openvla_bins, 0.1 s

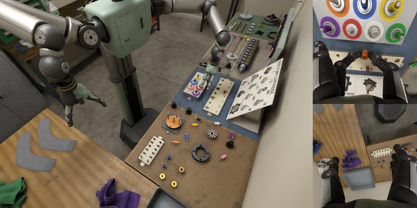R -290 32 662, 6 62 79, 68 -60 42, 126, tips 0 -75 145, 23 74 147, 0 74 147, -23 74 147. L 377 -167 1137, 4 64 76, 54 -66 52, 11, tips 0 16 145, 23 -94 136, 0 -13 147, -23 -94 136. Base. Camera 1789, -6 -62 -78

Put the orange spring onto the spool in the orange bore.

128 128 128 128 128 128 255 128 128 128 128 128 128 128 128 128 128 128 128 108 126 125 128 128 128 0 128 128 128 128 128 128 128 128 128 128 128 128 128 128 128
